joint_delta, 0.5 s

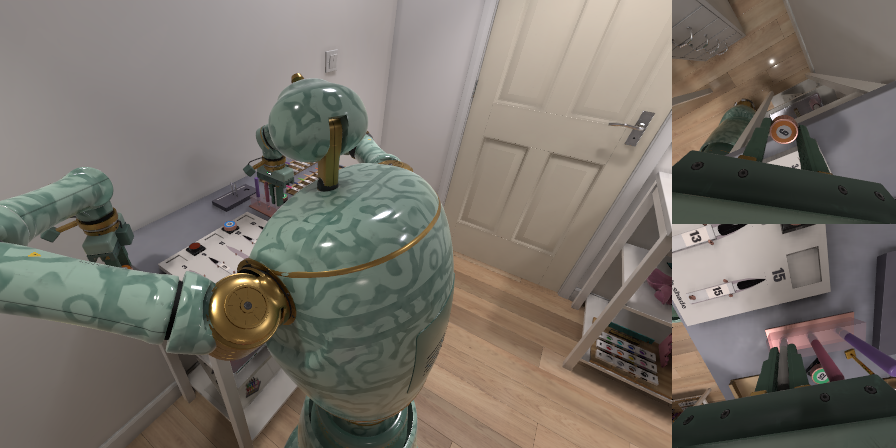R joints 95 50 -72 116 135 -127 20, 476 -220 59, 0 1 -100, 100 -1 0, 12. L joints 137 42 -124 102 138 -90 126, 527 235 81, 0 0 -100, 76 -65 0, 36. Torso joints 206. Base. Camera -169 420 625, 44 -68 -59, -82 -57 3

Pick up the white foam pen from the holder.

R521500495499521493508488 L500501500501500500500485 B500500500
